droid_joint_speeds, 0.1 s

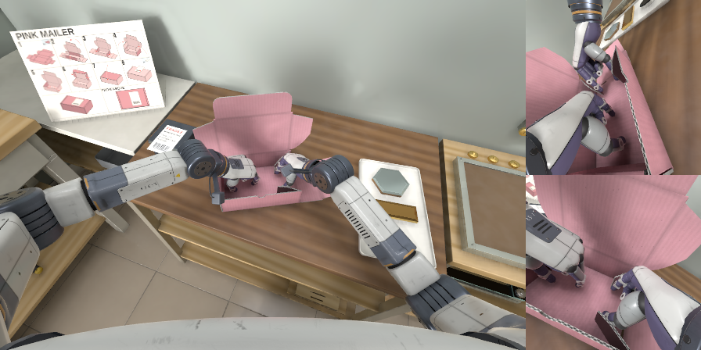R joints 17 19 -32 98 26 -56 31, 551 -54 32, 0 37 -93, 98 16 7, 28, tips 14 19 125, 15 80 129, 6 44 72, -10 40 64, -21 39 58. L joints 51 35 -77 92 -120 41 164, 537 57 19, 14 3 -99, -37 93 -2, 28, tips 15 -17 124, 15 -76 126, 6 -44 75, -10 -41 65, -22 -39 60. Torso joints 776. Base. Head 0 55. Camera 120 1 657, 58 0 -81, 0 -100 0

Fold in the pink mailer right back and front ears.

[-0.01, -0.02, -0.01, 0.01, -0.04, -0.01, 0.02, 0.80, 0.000, -0.066, 0.013, -0.003, 0.049, -0.002, 0.000, 0.000, -0.012, 0.000, -0.001, -0.010, 0.000, 0.000, 0.000, 0.00, 0.01, 0.00, 0.01, 0.01, -0.01, -0.01, 0.74, 0.000, 0.000, 0.000, 0.000, 0.000, 0.000, 0.000, 0.000, 0.000, 0.000, 0.000, 0.000, 0.000, 0.000, 0.000, 0.000, 0.000, 0.000, 0.00, 0.00, 0.00]
